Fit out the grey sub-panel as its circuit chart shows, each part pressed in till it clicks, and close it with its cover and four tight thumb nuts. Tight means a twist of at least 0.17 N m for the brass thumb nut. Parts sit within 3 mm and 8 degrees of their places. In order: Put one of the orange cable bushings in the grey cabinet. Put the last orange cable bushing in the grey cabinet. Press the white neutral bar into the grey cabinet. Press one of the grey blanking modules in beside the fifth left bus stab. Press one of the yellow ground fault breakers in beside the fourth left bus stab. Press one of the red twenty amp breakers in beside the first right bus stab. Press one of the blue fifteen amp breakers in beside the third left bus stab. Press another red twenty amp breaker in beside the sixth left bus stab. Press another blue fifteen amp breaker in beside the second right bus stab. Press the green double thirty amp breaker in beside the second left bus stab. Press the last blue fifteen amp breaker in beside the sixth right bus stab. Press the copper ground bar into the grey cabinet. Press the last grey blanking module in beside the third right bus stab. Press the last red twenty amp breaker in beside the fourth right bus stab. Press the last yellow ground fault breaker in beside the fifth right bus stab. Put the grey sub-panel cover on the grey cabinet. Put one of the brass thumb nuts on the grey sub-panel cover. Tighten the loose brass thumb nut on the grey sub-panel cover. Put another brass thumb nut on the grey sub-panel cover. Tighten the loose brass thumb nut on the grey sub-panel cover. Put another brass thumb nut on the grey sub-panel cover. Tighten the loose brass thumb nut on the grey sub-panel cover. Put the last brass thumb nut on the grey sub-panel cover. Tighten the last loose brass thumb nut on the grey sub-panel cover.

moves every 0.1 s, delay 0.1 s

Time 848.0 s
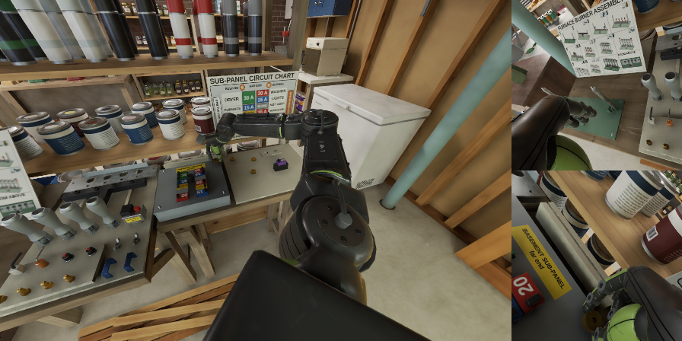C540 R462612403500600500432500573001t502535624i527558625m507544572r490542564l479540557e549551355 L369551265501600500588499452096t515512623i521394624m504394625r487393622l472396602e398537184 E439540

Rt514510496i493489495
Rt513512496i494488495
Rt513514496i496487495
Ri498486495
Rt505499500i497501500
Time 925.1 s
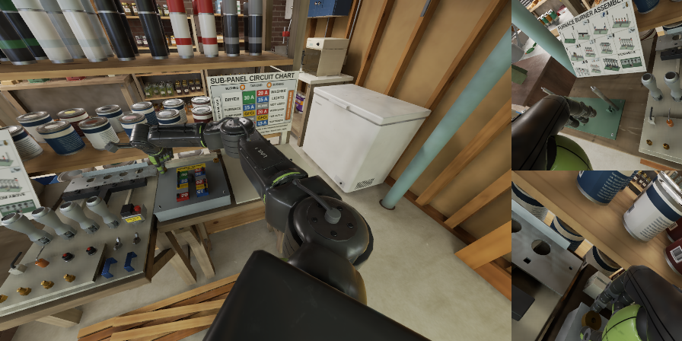C540 R411611386500600500468500595008t517531624i517563626m507545563r490543556l478541551e496554350 L370551265501600500588499452096t515512623i521394624m504394625r487393622l472396602e399537184 E439540

hold
R501500498500504499500
R501500498500508499500
R501501498499511499500
R501501498499514500500
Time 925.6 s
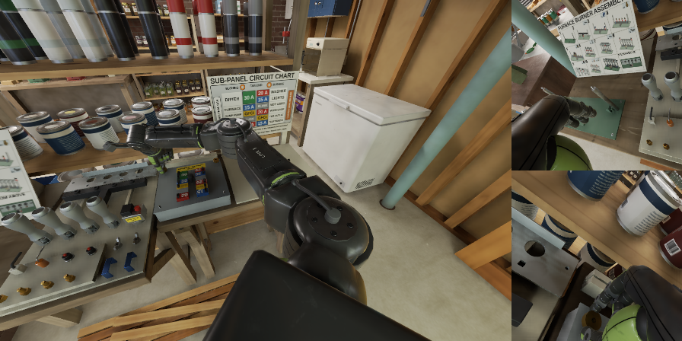C540 R411611386500600500476500597008t517531624i517563626m507545563r490543556l478541551e494554349 L370551265501600500588499452096t515512623i521394624m504394625r487393622l472396602e399537184 E439540

R501501498499516500500
R502501498499516499500
R502501497500516499500
R502502497500516499500
R503502497499513499500
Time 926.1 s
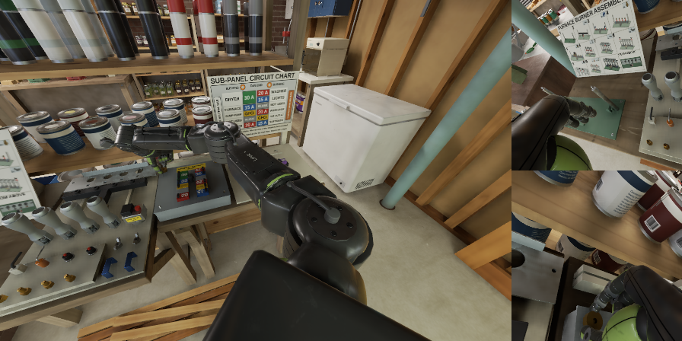C540 R411611386499600501505499600006t520533623i517563626m507545563r490543556l478541551e487555345 L370551265501600500588499452096t515512623i521394624m504394625r487393622l472396602e399537184 E439540

R504501497499510499500t500523491i503472488
hold
R504502497499502499500t501524490i503471487
hold
hold
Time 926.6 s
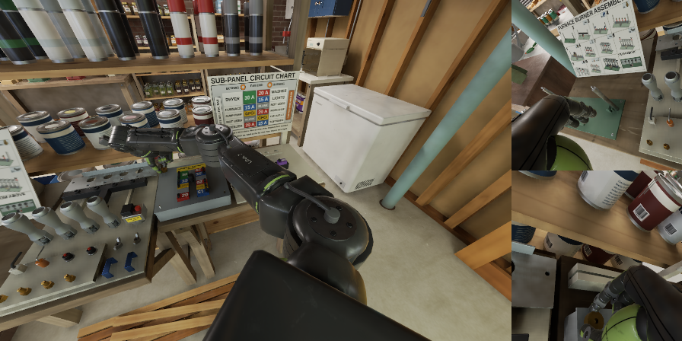C540 R411611386499600501516499599006t519533623i518563626m507545563r490543556l478541551e483555342 L370551264501600500588499452096t515512623i521394624m504394625r487393622l472396602e399537184 E439540

R503502498499506499500
R502502499498512499500
R503503498498515499500
R504503498499514499500
R504503497499509499500
